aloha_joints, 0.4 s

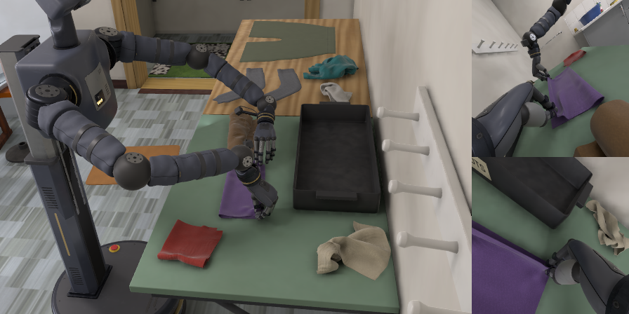R joints 72 31 -88 71 69 -60 44, 627 -156 24, -32 9 -94, 95 6 -31, 0, tips 13 45 124, 22 50 126, 2 48 125, -13 47 122, -28 49 109. L joints 71 29 -107 49 -9 59 72, 599 105 29, -2 -47 -88, -7 88 -47, 0, tips 12 -47 123, 22 -50 126, 8 -56 128, -13 -47 122, -27 -49 110. Torso joints 703. Base. Camera 801 -1345 1019, -16 82 -55, 99 15 -6
[1.248, 0.504, -1.859, 0.848, -0.150, 1.033, 1.253, 0.00, 0.012, -0.047, 0.123, 0.022, -0.050, 0.126, 0.008, -0.056, 0.128, -0.013, -0.047, 0.122, -0.027, -0.049, 0.110, 1.249, 0.538, -1.543, 1.233, 1.201, -1.040, 0.763, 0.00, 0.013, 0.045, 0.124, 0.022, 0.050, 0.126, 0.002, 0.048, 0.125, -0.013, 0.047, 0.122, -0.028, 0.049, 0.109, 0.703, 0.000, 0.000, 0.000]

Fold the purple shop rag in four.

[1.237, 0.464, -1.850, 0.762, -0.145, 1.080, 1.247, 0.00, 0.020, -0.081, 0.102, 0.019, -0.028, 0.114, 0.005, -0.040, 0.120, -0.013, -0.047, 0.122, -0.027, -0.049, 0.110, 1.250, 0.531, -1.541, 1.220, 1.202, -1.041, 0.761, 0.00, 0.020, 0.081, 0.102, 0.018, 0.026, 0.113, 0.005, 0.039, 0.120, -0.013, 0.048, 0.122, -0.028, 0.050, 0.109, 0.703, 0.000, 0.000, 0.000]
